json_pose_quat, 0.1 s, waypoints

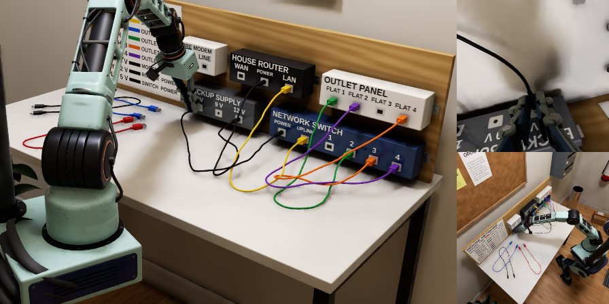R 546 474 864, 40 15 -90, -35 94 0, 11. Base. Camera -345 -1007 1492, 52 75 -41, 83 -55 4
{"arm": {"position": [0.546, 0.474, 0.864], "rotation": [0.218, -0.171, 0.960, 0.039], "gripper": 0.011}, "base": [0.000, 0.000, 0.000]}

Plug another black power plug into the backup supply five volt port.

{"arm": {"position": [0.553, 0.476, 0.864], "rotation": [0.223, -0.173, 0.958, 0.043], "gripper": 0.000}}
